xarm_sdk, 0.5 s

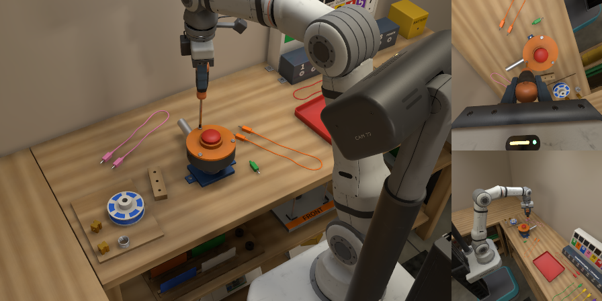R 560 72 1120, 1 0 -100, -91 42 -1, 31. Base. Camera -335 593 1920, 59 -39 -71, -53 -84 2
arm.set_servo_cartesian([560.3, 72.2, 1119.8, -179.5, 0.0, -114.6])
arm.set_gripper_position(243)
base.move(0.0, 0.0, 0.0)

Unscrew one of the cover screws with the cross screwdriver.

arm.set_servo_cartesian([564.7, 73.0, 1117.7, -179.7, -0.4, -48.6])
arm.set_gripper_position(169)
base.move(0.1, -0.1, 0.0)
